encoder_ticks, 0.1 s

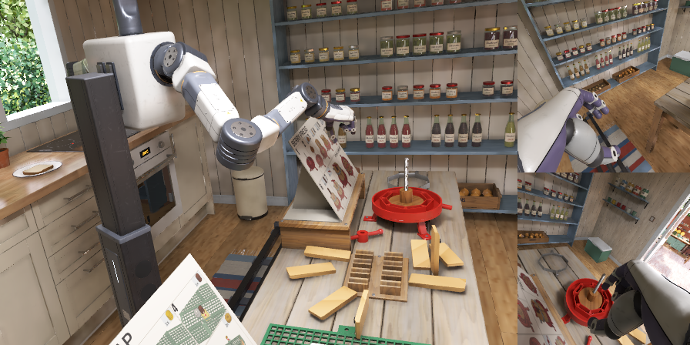R joints -31 55 27 125 29 -54 58, 460 -467 347, 36 9 -93, 82 -51 27, 32, tips 15 14 124, 16 78 125, 6 43 75, -10 40 66, -21 39 60. L joints 16 83 -23 122 61 -39 64, 520 316 421, 20 -46 -86, -97 -20 -12, 53, tips 15 -13 124, 24 -81 126, 7 -81 125, -10 -40 66, -21 -39 60. Torso joints 906. Base. Camera -675 -1285 744, 64 69 -34, 71 -70 -11
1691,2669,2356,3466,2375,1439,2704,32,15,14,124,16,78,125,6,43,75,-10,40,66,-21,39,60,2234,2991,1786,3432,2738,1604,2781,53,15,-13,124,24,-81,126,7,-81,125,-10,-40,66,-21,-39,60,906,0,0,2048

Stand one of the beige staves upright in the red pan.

1606,2589,2416,3480,2309,1451,2675,19,15,23,124,16,67,125,6,43,74,-10,40,66,-21,39,60,2234,2990,1786,3432,2737,1603,2781,53,14,-13,124,24,-81,126,6,-81,125,-10,-41,66,-22,-39,59,906,0,0,2048
